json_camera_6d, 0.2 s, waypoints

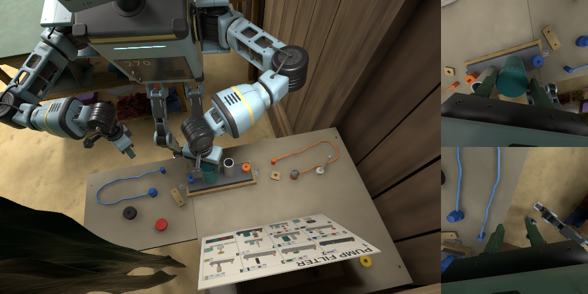R -348 14 932, 5 49 87, -70 -60 38, 44. L -47 64 829, 7 49 87, -95 -25 21, 66. Base. Camera 889, -6 -48 -87
{"right": {"position": [-0.348, 0.014, 0.932], "rotation": [-0.711, 0.630, -0.313, -0.702, -0.602, 0.382], "gripper": 0.044}, "left": {"position": [-0.047, 0.064, 0.829], "rotation": [-0.319, 0.837, -0.444, -0.945, -0.248, 0.212], "gripper": 0.066}, "base": [0.000, 0.000, 0.000]}

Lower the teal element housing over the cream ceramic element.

{"right": {"position": [-0.348, 0.014, 0.932], "rotation": [-0.711, 0.630, -0.313, -0.702, -0.602, 0.382], "gripper": 0.044}, "left": {"position": [-0.045, 0.064, 0.829], "rotation": [0.184, 0.851, -0.492, -0.981, 0.193, -0.033], "gripper": 0.066}, "base": [0.000, 0.000, 0.000]}
